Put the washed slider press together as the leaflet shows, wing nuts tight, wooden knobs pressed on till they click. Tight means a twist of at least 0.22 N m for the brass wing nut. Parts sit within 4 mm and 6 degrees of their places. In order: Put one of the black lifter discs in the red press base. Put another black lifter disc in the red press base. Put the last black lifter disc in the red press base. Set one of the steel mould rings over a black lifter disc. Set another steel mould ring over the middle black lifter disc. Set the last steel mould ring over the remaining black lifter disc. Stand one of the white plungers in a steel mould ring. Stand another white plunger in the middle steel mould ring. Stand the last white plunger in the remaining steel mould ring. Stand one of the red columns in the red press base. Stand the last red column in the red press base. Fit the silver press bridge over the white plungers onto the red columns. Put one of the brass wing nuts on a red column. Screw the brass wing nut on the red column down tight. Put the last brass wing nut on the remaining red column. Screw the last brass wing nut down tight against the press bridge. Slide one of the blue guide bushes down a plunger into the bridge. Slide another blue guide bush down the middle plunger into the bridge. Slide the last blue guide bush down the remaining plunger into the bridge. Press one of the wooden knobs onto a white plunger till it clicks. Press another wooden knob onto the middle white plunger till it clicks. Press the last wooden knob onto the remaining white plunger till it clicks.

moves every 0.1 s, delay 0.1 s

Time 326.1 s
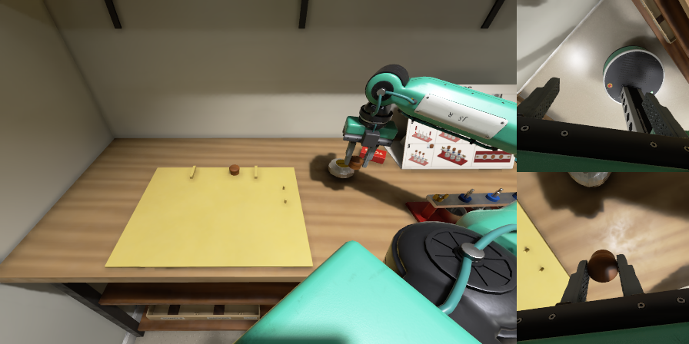C541 R573598366500600500597500474036e641556307 L386557235500600500580500561110e382508142 E463542

R554493503500509500500
R554495501500509499500
R554495498500509499500e507498469
R554496496500508499500e506501470
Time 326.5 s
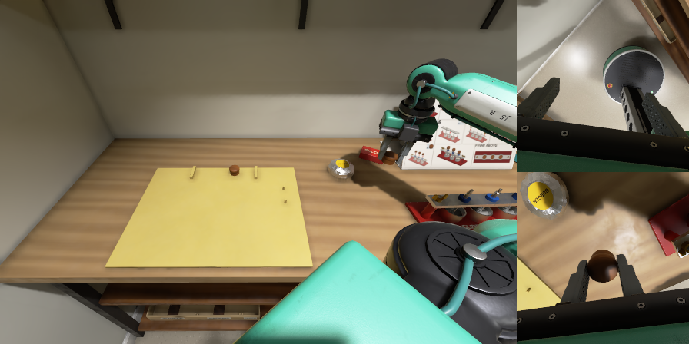C541 R596596368500600500592500461036e645555292 L386557235500600500580500560110e382508142 E463542

R554496494501508499500e504499472
R553497492501508500500e503499473
R553498489500508500500e502499475
R553499488500507499500e501499477
